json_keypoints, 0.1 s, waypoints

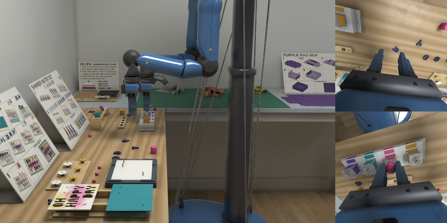R 333 21 88, 1 0 -100, 5 100 0, 26. L 384 258 126, 0 0 -100, 1 100 0, 40. Base. Camera 250 1959 536, -1 -97 -23, -100 1 1
{"right": {"points": [332.2, 21.0, 207.8, 331.8, -2.1, 87.7, 334.2, 44.1, 87.8]}, "left": {"points": [383.6, 257.7, 245.9, 383.7, 287.9, 125.9, 383.4, 227.5, 125.9]}, "base": [0.0, 0.0, 0.000]}

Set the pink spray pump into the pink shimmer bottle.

{"right": {"points": [332.5, 21.1, 205.8, 321.6, 4.1, 85.9, 342.8, 38.1, 85.8]}, "left": {"points": [383.3, 256.7, 246.0, 383.4, 287.1, 126.0, 383.5, 226.6, 125.9]}, "base": [0.2, -0.5, 0.000]}
